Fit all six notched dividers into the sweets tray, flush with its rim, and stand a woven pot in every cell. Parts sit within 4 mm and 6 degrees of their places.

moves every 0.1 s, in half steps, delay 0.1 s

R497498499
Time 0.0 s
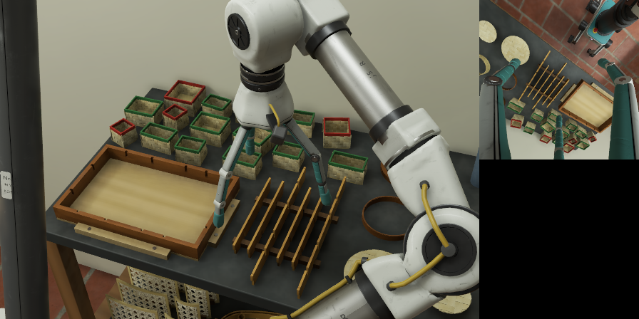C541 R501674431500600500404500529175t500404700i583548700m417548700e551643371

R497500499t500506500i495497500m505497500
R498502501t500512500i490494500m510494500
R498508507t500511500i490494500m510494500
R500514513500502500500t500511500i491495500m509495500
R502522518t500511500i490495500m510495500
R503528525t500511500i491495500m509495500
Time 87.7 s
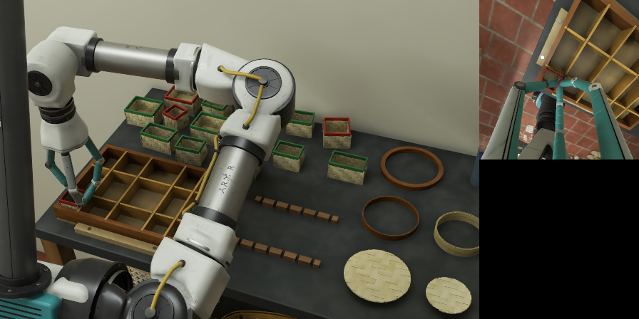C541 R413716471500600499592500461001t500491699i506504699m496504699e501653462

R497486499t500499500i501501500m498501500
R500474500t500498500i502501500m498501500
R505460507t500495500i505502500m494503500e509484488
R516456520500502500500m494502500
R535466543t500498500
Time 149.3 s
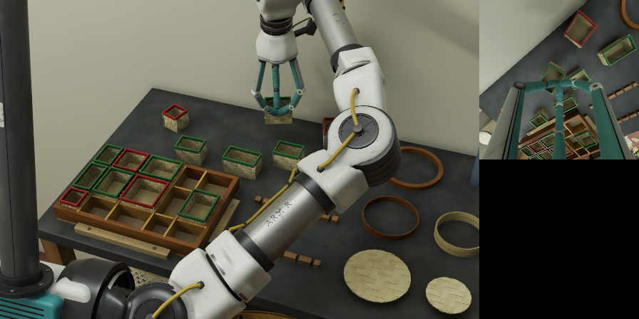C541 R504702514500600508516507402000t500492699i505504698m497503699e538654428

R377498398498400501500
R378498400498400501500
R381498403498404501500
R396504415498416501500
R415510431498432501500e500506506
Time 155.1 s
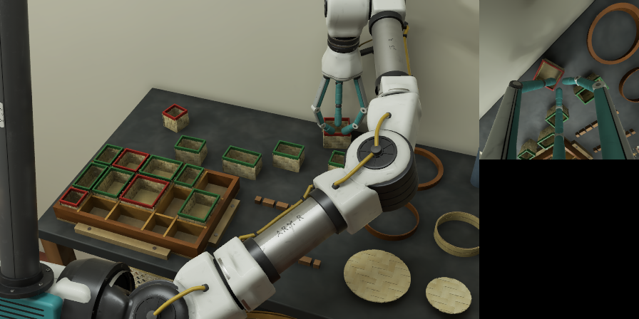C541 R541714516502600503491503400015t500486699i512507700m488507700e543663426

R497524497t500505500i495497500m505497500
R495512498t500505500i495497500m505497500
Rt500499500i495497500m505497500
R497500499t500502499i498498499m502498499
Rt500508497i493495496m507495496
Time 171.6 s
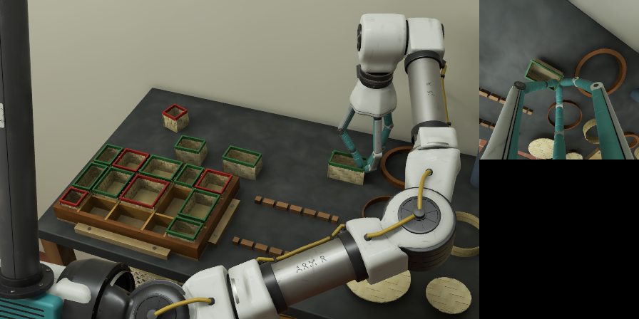C541 R552718491501600500592500461004t500492700i507505699m494505700e553672406

R497498499t500499500i502500500m504496500
Rt500506498i497497498m503497498
Rt500512496i490494495m510494495
Rt500516494i483490493m515490492
Ri484489493m516489492
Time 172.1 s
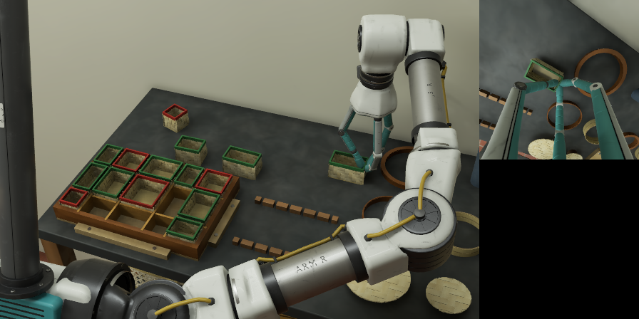C541 R553718491500600500592500461000t500493699i505504698m496504699e553672406

hold
Ri485490493m515489492
hold
R497494499
R497484499
R497470499
R496444500
R493424498
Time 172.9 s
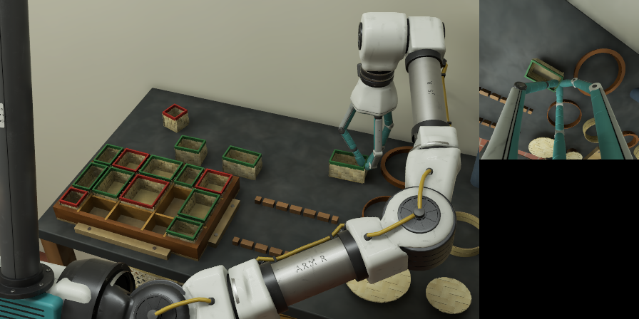C541 R553715491500600500592500461000t500493699i505504698m496504699e552671406

R478420493500508500500
R459432487500516500500
R430458477500532500500e496484495
R401478468500544500500e500492489
R375490461500556500500e503496484
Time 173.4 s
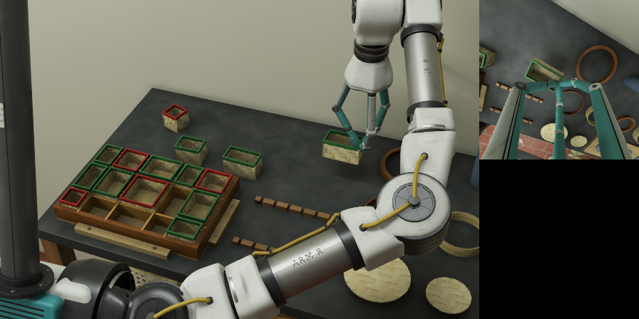C541 R545702489500600500587500451000t500493699i505504698m496504699e551666407

R361496457498562501500e502498489
R354498456499566503500e498490494
R351498453499566503500e494486502
R351498453499568503500
R351496453501568502500
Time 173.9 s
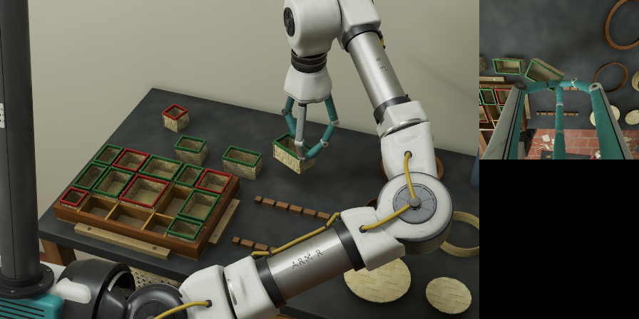C541 R512702479501600500551500414000t500493699i505504698m496504699e550663406

R351496455499568503500
R353496454499568503500
R353498454499568503500m515490493e467454533
R352498452501568502500e463448533
R353498454501568502500e454440536
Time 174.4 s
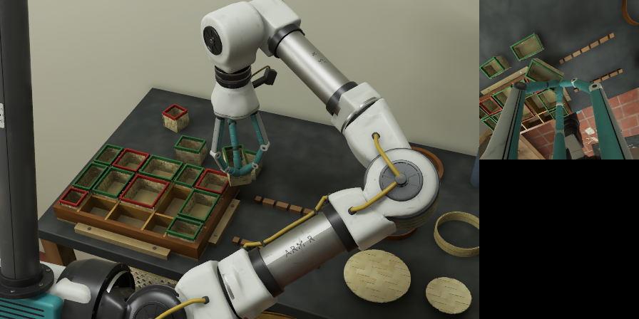C541 R483702471501600500508500400000t500493699i505504698m496504699e543653413

R360498456499564503500e450440538
R379504461499556503500t500515495
R403510468499546503500e463472537
R437518479499530503500e482498532
R464520488499518503500t500514494m515489492e493514528
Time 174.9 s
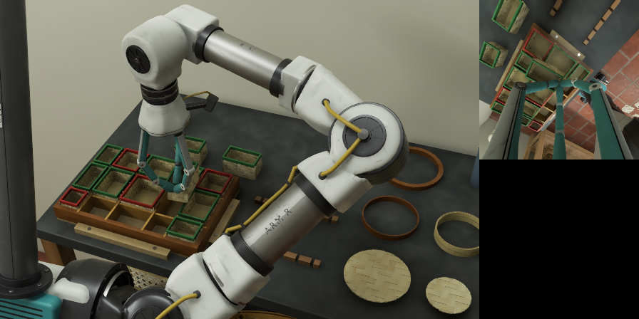C541 R457703462501600500467500406000t500493699i505504698m496504699e533643422

R483514495e504518516
hold
hold
hold
R497506497505498496500
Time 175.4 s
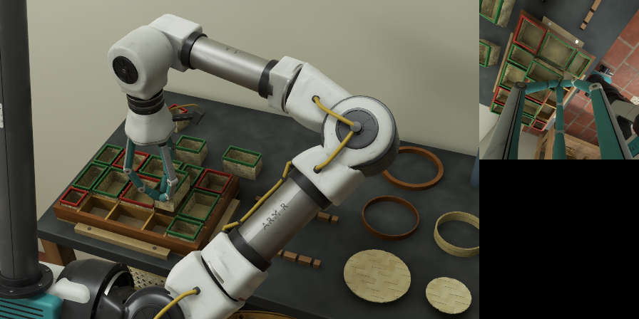C541 R454705462500600500462500408000t500493699i504504698m496504699e533644424

R497514497509498495500
R495520498
R497524499
R497528499
R498532501
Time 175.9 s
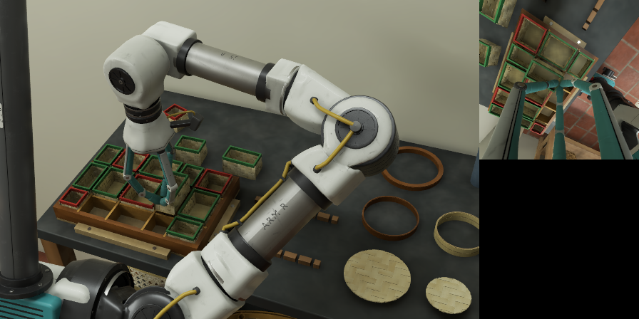C541 R454709462502600503463504407000t500493699i504504698m496504699e533645424

R497532499
R497528499
R497520499
R497512499
hold
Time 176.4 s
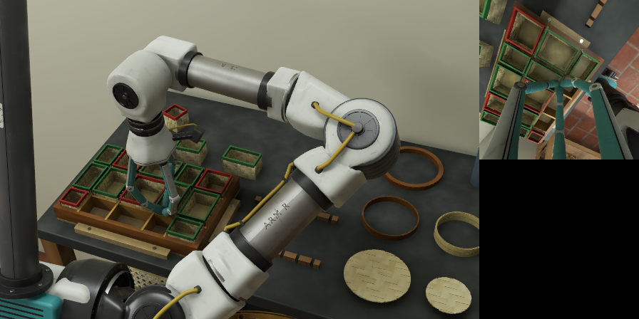C541 R454716462502600503463504407000t500493699i504504698m496504699e534647426

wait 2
R497500499t500514495m515490493
Rt500509496i490493495m510493495
Rt500500499i500499499m499498499
R497494499t500494501i507502501m492502501
R497484499t500493501i507503501m492503501
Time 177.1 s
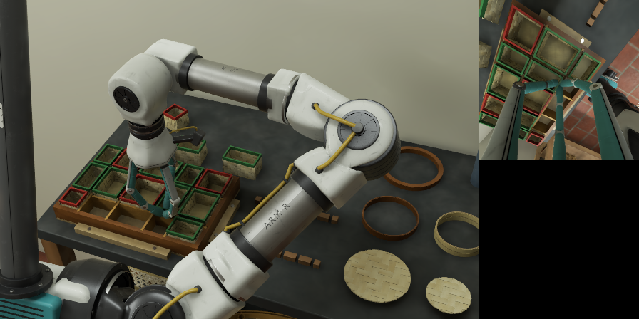C541 R454716462502600503463504407004t500490699i507505698m494504699e534647426

R497472499t500494500m493503501
R505460507t500498500m498502500
R515454518
R538464539500502500500t500501500e513508484
R558480560498504501500e520518484
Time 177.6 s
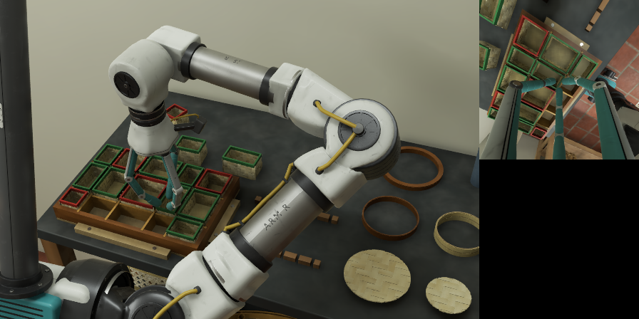C541 R456709465502600503462504407015t500485700i512507699m488508699e535646424

R581492581
R595498597498504501500
R603498605498504501500
R602500603498504501500
R589506591
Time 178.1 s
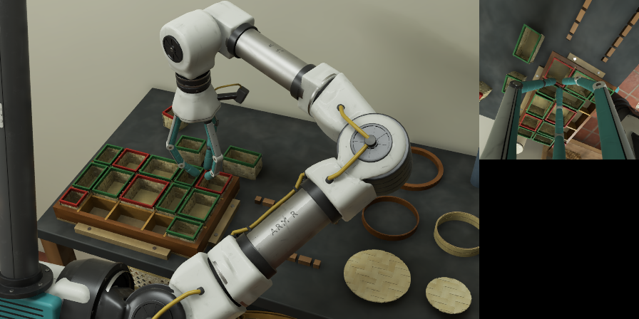C541 R477708485500600501460501409015t500486700i512507699m488508699e539653424

R573514576499502498500e504518511
R548518550499502498500
R528520530
R511514513
hold
